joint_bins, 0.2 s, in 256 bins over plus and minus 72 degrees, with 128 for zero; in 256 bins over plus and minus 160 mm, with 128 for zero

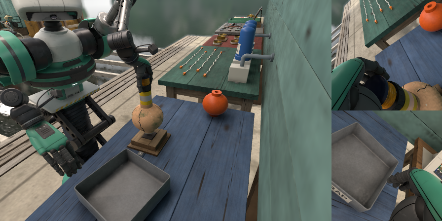R joints 23 108 -30 144 57 -48 65, 372 -285 905, -7 0 -100, 100 0 -7, 96, tips 15 -12 123, 21 106 124, 4 106 125, -13 107 122, -28 104 102. L joints 144 5 -131 95 129 -98 163, 429 80 1024, 0 1 -100, 20 -98 -1, 66, tips 15 -6 125, 21 -87 125, 3 -87 126, -12 -88 122, -27 -88 110. Torso joints 235. Base. Camera 868 -473 1335, -45 72 -53, 86 51 -3

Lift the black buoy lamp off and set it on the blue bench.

128 127 129 128 128 127 128 255 128 128 128 128 128 128 128 128 128 128 128 128 128 128 128 127 140 138 145 102 133 107 176 128 128 128 128 128 128 128 128 128 128 128 128 128 128 128 128 128 128 128
